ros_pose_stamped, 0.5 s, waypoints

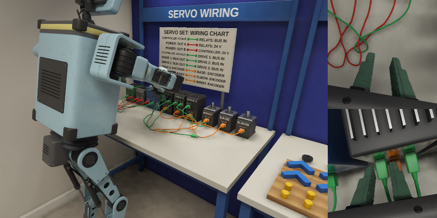R 578 7 110, 48 0 -88, -1 -100 0, 23. L 401 202 220, 31 -4 -95, -14 -99 0, 25. Base. Camera -538 -928 566, 72 60 -34, 64 -77 2
right_pose: {position: {x: 0.5783, y: 0.0072, z: 0.1102}, orientation: {x: -0.969, y: 0.003, z: -0.248, w: 0.001}}
right_gripper: {position: 0.0232}
left_pose: {position: {x: 0.4007, y: 0.2022, z: 0.2199}, orientation: {x: 0.985, y: -0.070, z: 0.156, w: 0.009}}
left_gripper: {position: 0.0247}
base: {forward: 0.0000, left: 0.0000, turn_left: 0.000}

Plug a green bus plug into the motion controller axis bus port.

right_pose: {position: {x: 0.5652, y: 0.0070, z: 0.1360}, orientation: {x: -0.967, y: 0.003, z: -0.254, w: 0.003}}
right_gripper: {position: 0.0247}
left_pose: {position: {x: 0.4011, y: 0.2245, z: 0.2199}, orientation: {x: 0.985, y: -0.072, z: 0.156, w: 0.008}}
base: {forward: -0.0005, left: -0.0004, turn_left: 0.000}
